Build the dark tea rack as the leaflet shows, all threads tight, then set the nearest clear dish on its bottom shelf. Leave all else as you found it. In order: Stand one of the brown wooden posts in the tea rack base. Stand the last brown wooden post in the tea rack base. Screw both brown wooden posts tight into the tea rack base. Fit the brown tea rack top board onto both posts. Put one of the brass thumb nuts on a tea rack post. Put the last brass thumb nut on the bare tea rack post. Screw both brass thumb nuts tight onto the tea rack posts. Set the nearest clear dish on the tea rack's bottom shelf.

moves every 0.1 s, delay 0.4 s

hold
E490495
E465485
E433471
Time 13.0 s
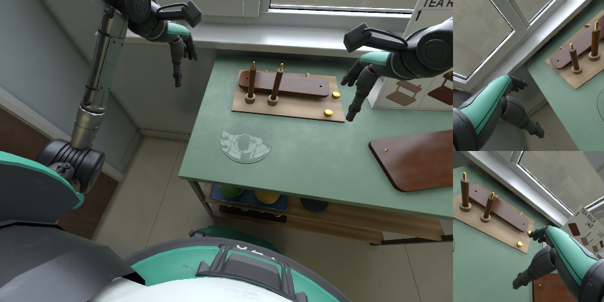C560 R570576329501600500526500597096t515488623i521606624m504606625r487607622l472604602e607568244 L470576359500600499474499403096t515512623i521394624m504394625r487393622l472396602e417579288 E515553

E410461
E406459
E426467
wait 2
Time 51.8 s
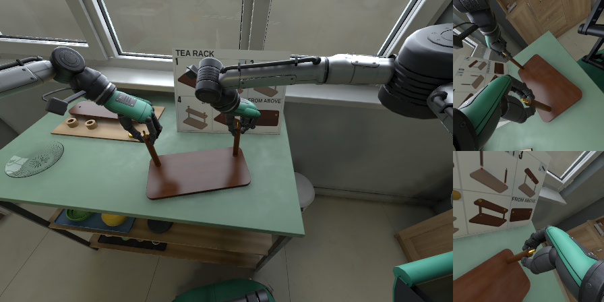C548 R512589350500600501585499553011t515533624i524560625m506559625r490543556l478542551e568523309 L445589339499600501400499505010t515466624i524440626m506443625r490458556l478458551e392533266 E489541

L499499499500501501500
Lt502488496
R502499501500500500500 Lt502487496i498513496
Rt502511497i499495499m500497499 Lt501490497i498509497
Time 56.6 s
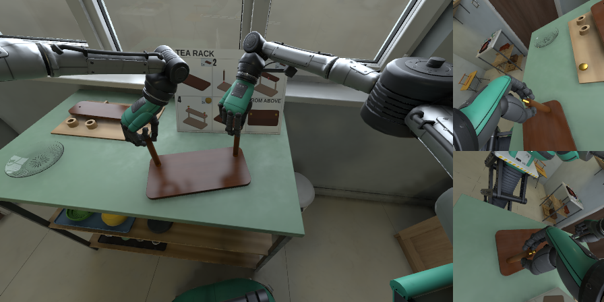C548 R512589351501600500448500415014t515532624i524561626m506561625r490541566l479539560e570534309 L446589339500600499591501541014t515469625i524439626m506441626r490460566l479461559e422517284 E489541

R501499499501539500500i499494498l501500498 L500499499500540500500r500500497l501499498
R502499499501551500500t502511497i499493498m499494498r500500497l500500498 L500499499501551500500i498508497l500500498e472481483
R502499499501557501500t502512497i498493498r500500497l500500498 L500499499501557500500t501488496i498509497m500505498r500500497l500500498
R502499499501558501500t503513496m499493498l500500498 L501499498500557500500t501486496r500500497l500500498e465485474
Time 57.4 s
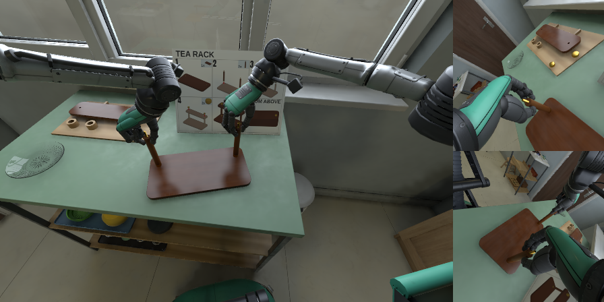C548 R512589351502600500409502459011t514533624i524559625m506559625r490540560l479540555e589532302 L446589339500600500598500482011t515467624i525441626m506442625r490460561l479460555e411511277 E489541

R500500498500540501500r499501499l500501499e504490495 L499499500501540499500
R500500498500542500500e498498501 L499499500501541499500i497510496r500499499l500499499
R500500499501545500500 L498499500500544500500
R499499500501546500500 L498500500500545500500
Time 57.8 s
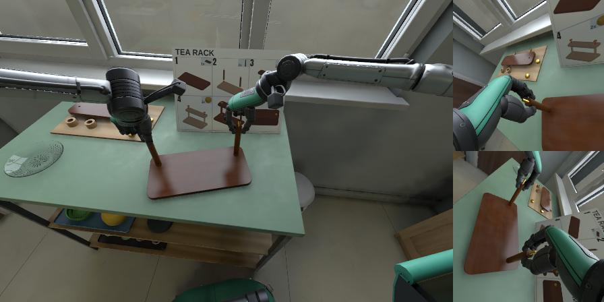C548 R512589350502600500405501531011t515533624i524559626m506558625r490541557l478541552e600525294 L446589338499600499561500421011t515467625i525441626m506442625r490460558l479459552e398508266 E489541

R499499500501543500500 L498499501500542499500r499498499
R499499500501539500500e476497516 L498499502500538499500
R499499500501537499500 L498499502500537499500
R499499500500539499500 L498499502500538499500e491537499
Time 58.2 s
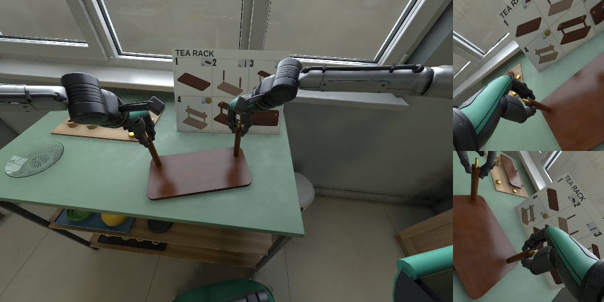C548 R512589350501600499445501583010t515533624i524559625m506558625r490542556l478542551e600523294 L446589338499600499498499400011t515467625i525441626m507442625r490459556l478458551e389510257 E489541

R499499500500541500500 L498499501500540499500e495548506
R499500500500543500500 L497499501499542499500e502543511
R499500500500549499500 L498499501499548500500
R500500500500555499500e451505516 L499500501499554500500
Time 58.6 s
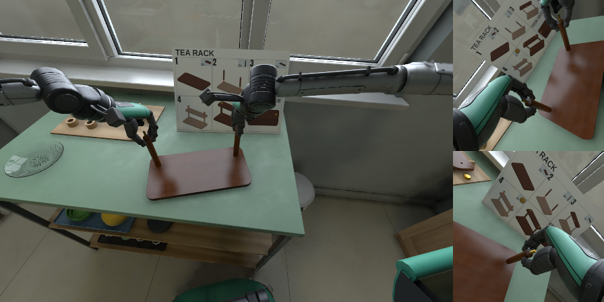C548 R512589350500600500491500600010t515533624i524559625m506558625r490542556l478542551e592522299 L445589338499600499450499413011t515467625i525441626m506442625r490457556l478458551e385514253 E489541

R500500499500558499500e451496511 L500499501499558499500
R501500499500556500500e453485506 L500499501499557499500
R501499500500547500500e461483502 L500499501499547500500
R501499500500535500500e471487500 L500499500499535500500
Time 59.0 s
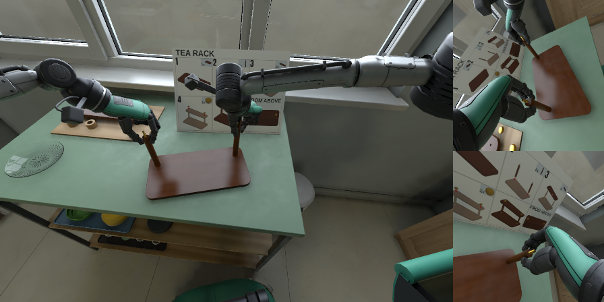C548 R511589350500600500556500583010t515533624i525559625m506558624r490542556l478542551e578523306 L445589339499600500407499463011t516467624i525440626m507442625r490457556l478458551e386531258 E489541

R501499500500519500500 L500499499500519501500
L500499499500507501500
hold
hold
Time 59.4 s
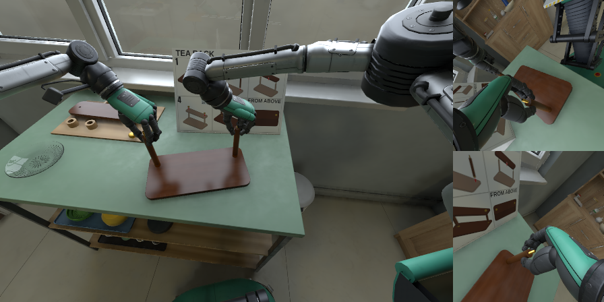C548 R511589350500600501598499522010t515532624i524558625m506557624r490542556l478542551e559519309 L445589339501600500407500537011t516467624i525440626m506442625r490457556l478458551e400534273 E489541

R500499500t502511497i498494498m500497499r500501500 Lt501489497i498508498m500505498
R500499500499498501500t501504499i499498499m500499499 L499499500500498500500t500496499i499503499m500502499
R500499500499489501500t500499500i500501500m500501500r500499500 L498499500500489500500t500501500i500499500m500499500
R500499500500476500500t500499500i500501500m500501500r500499500e513489497 L499499499500476500500t500501500i500499500m500499500
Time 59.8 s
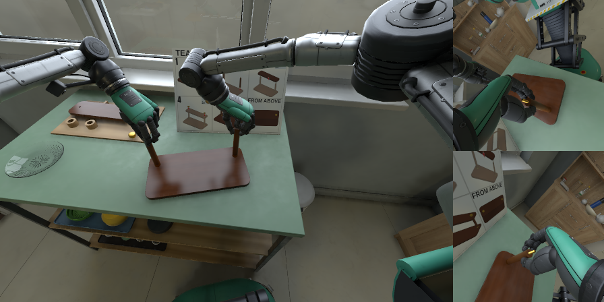C548 R511589350501600500600499505011t515532624i524558625m506557624r490542556l478542551e555518309 L445589339500600500415500553011t515467624i525441626m506442625r490457556l478458551e404534276 E489541

R500499500500460500500t500498500i500502500m500502500 L499499499500460500500t500502500i500498500m500498500
R500499499500449500500t500498500i500503500m500502500 L499499498500448500500t500502500i500498500m500498500e460494463
R501499499500443500500t500495500i500507500m500507500r500500501l500499501 L499499498500442499500t500505499i500493499m500494499r500501501l500501501
R501499499501443500500t500496500r500498503e545488486 L501499498500441499500t500505500i499493499m500493499r500501502
R501499500501448500500t500498500r500499506l501498505 L502499499500447499500i499496499m500493499r500502506l501502505e478480468
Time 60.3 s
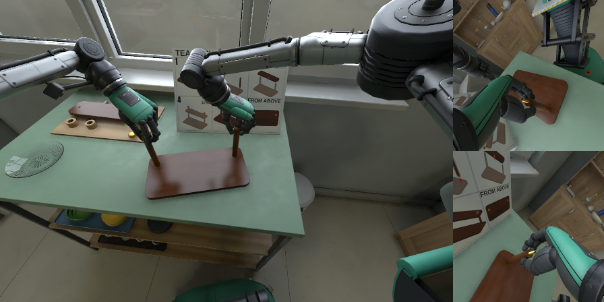C548 R511589350500600500598500520014t515530624i524560625m506559625r490542556l478542551e557516309 L445589339500600500408500539014t515468625i525439626m506440626r490457556l478458551e400534273 E489541

R501499500500454500500m500502501r500499504l501499504 L502498499501453499500m500498500r500501504l501501504
R501500500500458500500r500500503l501498504 L502499499501457499500r500503505l501501506
R501500501500459500500r500500502l501498503e536504484 L502499499501459499500i500501500r500502503
R501500501500460500500r500500502l501499503 L502500499501460499500m500501500r500501503l500501504
